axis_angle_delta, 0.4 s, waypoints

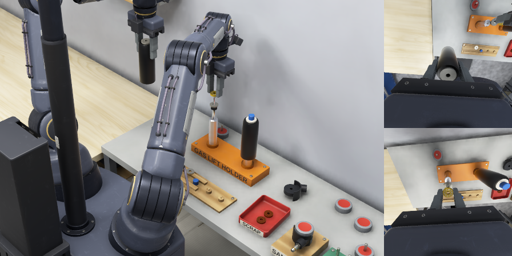R 562 70 238, 0 0 -100, 0 -100 0, 26. L 442 246 353, 0 0 -100, -1 -100 0, 50. Base. Camera -648 -991 1240, 59 56 -58, 70 -72 1

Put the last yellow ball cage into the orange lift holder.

right position: 0.1 0.0 -0.5; rotation: 0.75 -0.67 -0.01 0.1; gripper: 0.0
left position: 0.0 0.0 0.1; rotation: 1.00 0.03 0.02 0.1; gripper: 4.0
base: 0.0 0.0 0.0
